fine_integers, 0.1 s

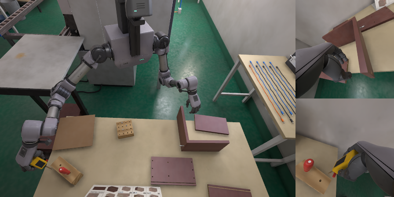R 486 -690 1023, -4 -2 -100, 66 -75 -1, 35, tips 16 22 124, 23 72 126, 5 72 125, -13 67 122, -32 66 109. L 458 291 923, -6 1 -100, -100 0 6, 36, tips 15 -21 125, 23 -72 125, 5 -73 125, -13 -73 121, -34 -73 109. Base. Camera 892 -275 1855, -55 27 -79, 40 92 3
48575,-69029,102349,29331,10982,-661,3496,1587,2199,12423,2270,7174,12556,500,7216,12527,-1260,6748,12150,-3198,6571,10943,45775,29140,92277,21900,-21972,-721,3644,1520,-2104,12469,2277,-7243,12526,500,-7252,12509,-1307,-7265,12149,-3360,-7344,10948,0,0,0

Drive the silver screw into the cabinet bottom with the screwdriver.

48841,-68781,102422,29334,10987,-606,2001,2341,7795,9129,1970,3771,11148,500,5286,11819,-1172,5891,11920,-3237,6609,10943,46081,29422,92448,21911,-21986,-733,3644,1530,-2109,12471,2290,-7226,12526,500,-7234,12507,-1299,-7271,12147,-3379,-7335,10951,59,110,-7
